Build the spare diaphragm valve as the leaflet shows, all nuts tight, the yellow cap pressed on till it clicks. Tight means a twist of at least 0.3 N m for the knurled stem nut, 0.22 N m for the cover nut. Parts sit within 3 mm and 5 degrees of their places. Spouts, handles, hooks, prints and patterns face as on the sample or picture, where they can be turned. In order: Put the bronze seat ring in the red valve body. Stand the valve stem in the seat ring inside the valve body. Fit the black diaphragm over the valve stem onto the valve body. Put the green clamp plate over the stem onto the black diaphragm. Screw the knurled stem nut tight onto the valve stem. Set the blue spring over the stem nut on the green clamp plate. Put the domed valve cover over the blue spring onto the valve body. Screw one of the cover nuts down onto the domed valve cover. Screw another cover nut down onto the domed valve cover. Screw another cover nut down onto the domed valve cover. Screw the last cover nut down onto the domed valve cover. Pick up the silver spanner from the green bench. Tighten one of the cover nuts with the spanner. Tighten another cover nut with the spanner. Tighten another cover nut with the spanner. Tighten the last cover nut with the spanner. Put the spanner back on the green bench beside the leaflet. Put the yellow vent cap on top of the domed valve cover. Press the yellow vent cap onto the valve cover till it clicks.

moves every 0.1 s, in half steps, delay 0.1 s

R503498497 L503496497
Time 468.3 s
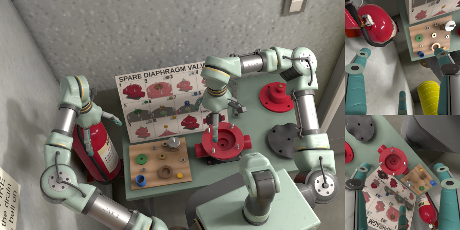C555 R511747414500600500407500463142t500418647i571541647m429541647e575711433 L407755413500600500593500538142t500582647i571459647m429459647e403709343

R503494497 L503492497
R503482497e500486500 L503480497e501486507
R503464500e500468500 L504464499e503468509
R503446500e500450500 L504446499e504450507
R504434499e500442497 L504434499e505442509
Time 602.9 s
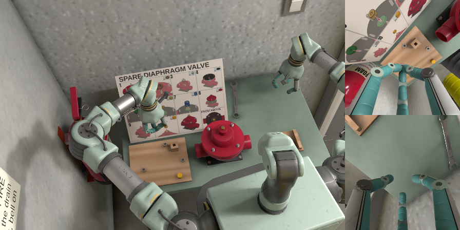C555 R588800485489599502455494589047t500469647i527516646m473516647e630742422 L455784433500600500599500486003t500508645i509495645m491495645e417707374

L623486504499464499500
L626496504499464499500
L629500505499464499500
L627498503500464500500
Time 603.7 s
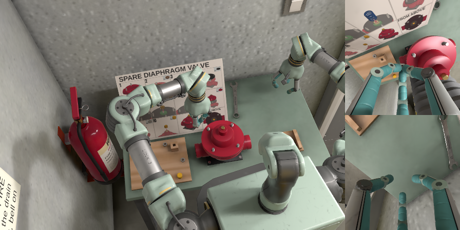C555 R588800485489599502455493589047t500469647i527516646m473516647e630742422 L498782435500600499596501529003t500508645i509495645m491495645e442706393

L533528499
L511516497501494499500
hold
hold
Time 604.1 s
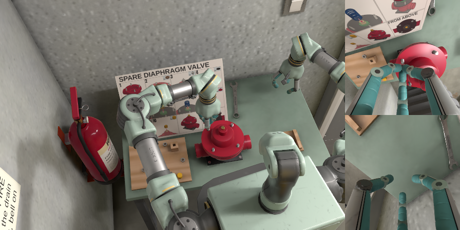C555 R588800485489599502455494589047t500469647i527516646m473516647e630742422 L505786436500600500593500536003t500508645i509495645m491495645e448710396

L497496497500500500500
hold
L499498499
L500502497
L500506497
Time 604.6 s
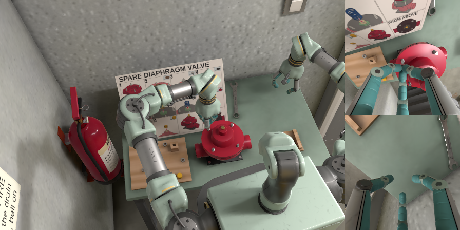C555 R588800485489599502455493589047t500469647i527516646m473516647e630742422 L505786436500600500593500536003t500508645i509495645m491495645e448710396

L499510496
L497510497
L497512497
L499512499
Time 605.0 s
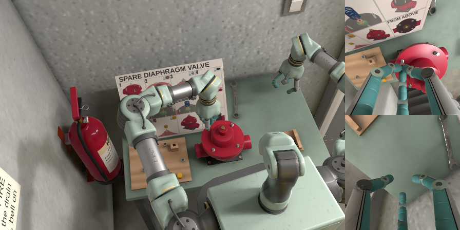C555 R588800485489599502455494589047t500469647i527516646m473516647e630742422 L505788436500600500593500536003t500508645i509495645m491495645e448711397

L500512497
L500512497
L499512496
L499512496
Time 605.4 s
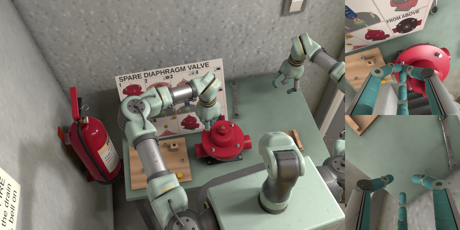C555 R588800485489599502455493589047t500469647i527516646m473516647e630742422 L505790436500600500593500536003t500508645i509495645m491495645e449713397

L499512496
L499510499
L499506499
L499502499
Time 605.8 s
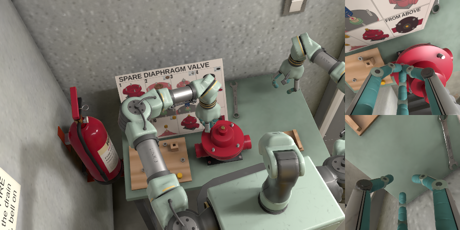C555 R588800485489599502455493589047t500469647i527516646m473516647e630742422 L505793436500600500593500536003t500508645i509495645m491495645e449714397

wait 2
Lt500499499m504502498
Lt500503500i500500499m500500499
Lt500509501i505497501m495497501
Lt500510502i507496502m493496502
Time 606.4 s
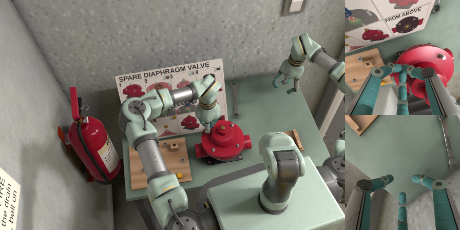C555 R588800485489599502455493589047t500469647i527516646m473516647e630742422 L505793436500600500593500536004t500509645i509495645m491495645e449715397

hold
Lm496498501
hold
Lt500501500
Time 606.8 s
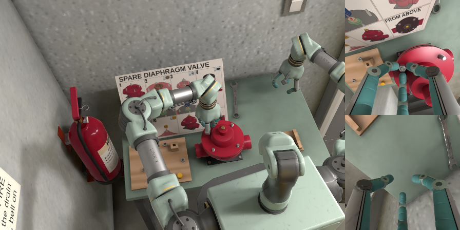C555 R588800485489599502455493589047t500469647i527516646m473516647e630742422 L505793436500600500593500536020t500518647i516491647m484491647e449715397

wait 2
L499500496
L499504496
L497508491
L495510480
L498508477
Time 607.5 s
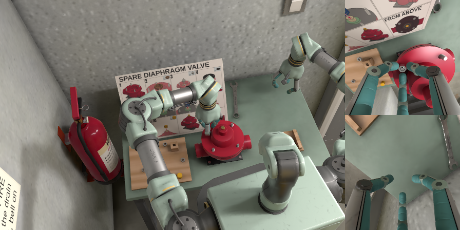C555 R588800485489599502455493589047t500469647i527516646m473516647e630742422 L505794436500600500593500536021t500519647i516491647m484491647e449715397

L509504486
L522500506
L535500522i499500499
L528500529i499503499
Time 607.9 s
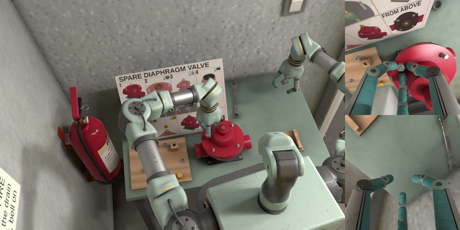C555 R588800485489599502455493589047t500469647i527516646m473516647e630742422 L506795434500600500593500537023t500519647i517487648m484491647e449716397

L498500521i498505498
L467498515i498507498
L445500511i499503499
L449500502i500501500m504502498
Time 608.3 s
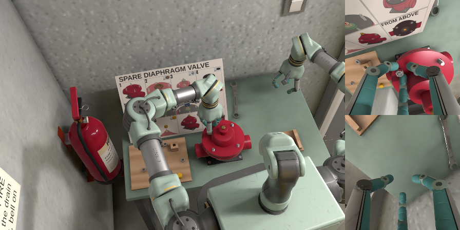C555 R589800485488599502455493589047t500469647i527516646m473516647e630742422 L506795438500600499593500536023t500519647i516491646m479493648e451717399

L472500482i501500501m507501498
L500500462m509500498
L518496444m505498499
L524498450t500497499m501497500
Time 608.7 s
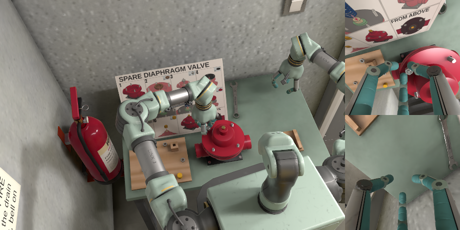C555 R588800485489599501455494589047t500469647i527516646m473516647e630742422 L502796436500600501593499537022t500522648i517491647m485493646e446716396

L526498478m499498501
L529498516t500495499
L540498534t500497499
L529498536
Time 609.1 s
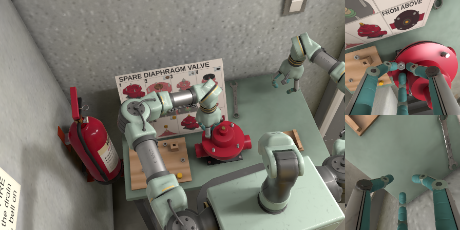C555 R588800485489599502455493589047t500469647i527516646m473516647e630742422 L506796434500600500593500537021t500517646i515487647m485491647e448716397

L499498525t500501500i499505499
L467500515i498506499
L445498509m500503499
L448498500t500501500i500501500m503500499
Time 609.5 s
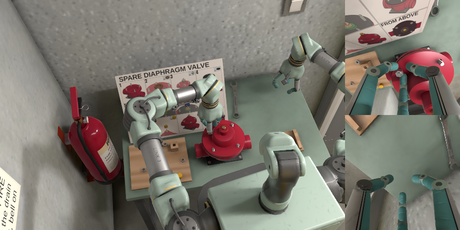C555 R589800485488599501455493589047t500469647i527516646m473516647e630742422 L506795438500600499593500536022t500518646i516490647m479494647e452716399

L471498481m506498499
L500500462m508499498
L518498444m503499499
L524498450m501498500
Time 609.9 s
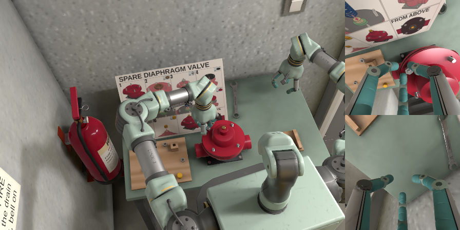C555 R588800485489599501455494589047t500469647i527516646m473516647e630742422 L502796436500600501593499537023t500523648i516491647m484493646e446716396

L525498479t500494499
L531498515t500495499
L542498532
L530498535
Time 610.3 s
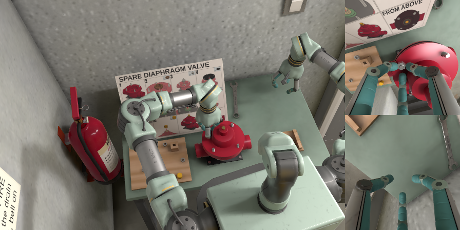C555 R588800485489599502455493589047t500469647i527516646m473516647e630742422 L506796434500600500593500537021t500517646i515487647m484491646e448716397

L501498527t500501500i499505499
L468500516t500502500i498507498
L445498511i500505499m500503500
L448498500i501502500
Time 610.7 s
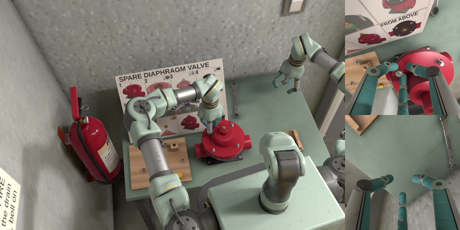C555 R589800485488599501455493589047t500469647i527516646m473516647e630742422 L506796438500600499593500536022t500518646i515490646m479493647e452716399

L471498481m507497499
L498500460m510497498
L517498445m506498498
L524498450m501499500
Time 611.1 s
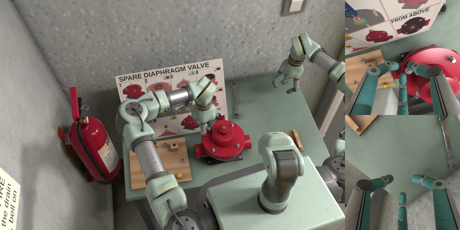C555 R588800485489599501455494589047t500469647i527516646m473516647e630742422 L502795436500600501593499537023t500523648i516491646m485491646e446716396

L526498478t500493498
L525498512m498500501
L525498526t500497499
L516498526m499500500
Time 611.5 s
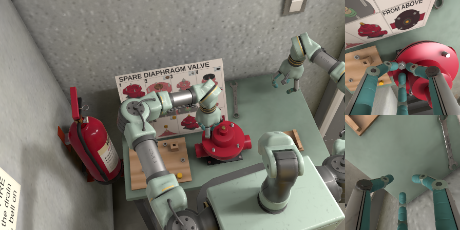C555 R588800485489599502455493589047t500469647i527516646m473516647e630742422 L505796434500600500593500537020t500517646i516489647m485491646e448716397

L508498517t500501501
Lt500502501i499505499
Li498504499
hold
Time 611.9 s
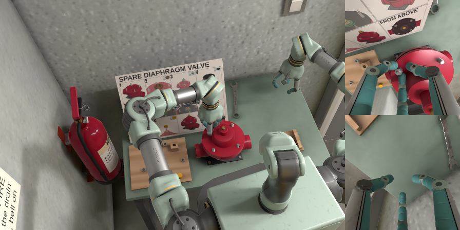C555 R588800485489599501455494589047t500469647i527516646m473516647e630742422 L507796437500600499593500536022t500518647i518490647m484490647e451716398

Li497503499
L496498501m501501500
L489498505i497502499
L476498512i497501499
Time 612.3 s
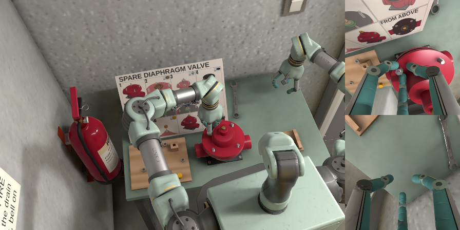C555 R588800485489599502455493589047t500469647i527516646m473516647e630742422 L507796437500600500593500536021t500518647i517492647m483490647e451716398

L457498513i499499500
L456498506i501498500m504499499
L474500484m507499498
L501500460m508499498
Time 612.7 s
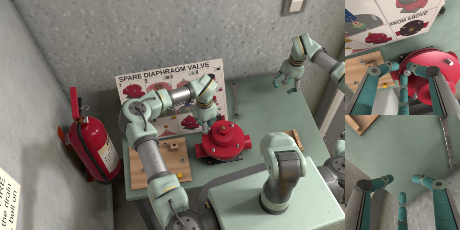C555 R588800485489599502455493589047t500469647i527516646m473516647e630742422 L502795438500600499593500537023t500518647i515492646m479492648e448716397

L520498442m502500500
L525498448m500499500
L526500478t500494498
L529498516m499500500
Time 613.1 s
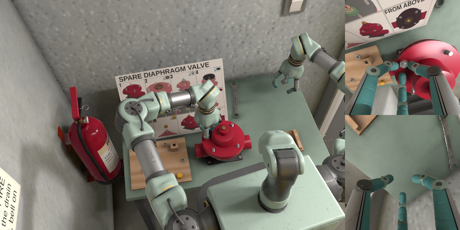C555 R588800485489599501455494589047t500469647i527516646m473516647e630742422 L503795432500600500593500537022t500521648i516491646m485491646e446715396

L540500534t500497498
L529498536
L499498525t500501500i499505499
L467498515t500502501i498506499
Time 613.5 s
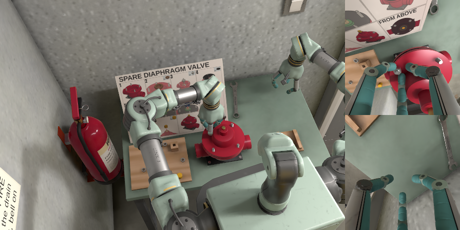C555 R588800485489599502455493589047t500469647i527516646m473516647e630742422 L508795436500600500593500537023t500516645i517485647m484489647e452716399

L445498509i499503500
L448498500
L471498481i501500500m506499499
L500500462m508499498
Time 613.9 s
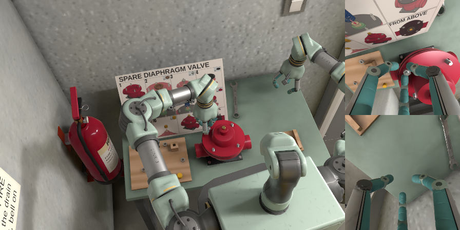C555 R589800485489599502455493589047t500469647i527516646m473516647e630742422 L501795438500600500593500537022t500518646i516491647m480492647e448716397

L518498444m503499499
L525498448m501498500
L526498478t500494498
L531498515t500495499
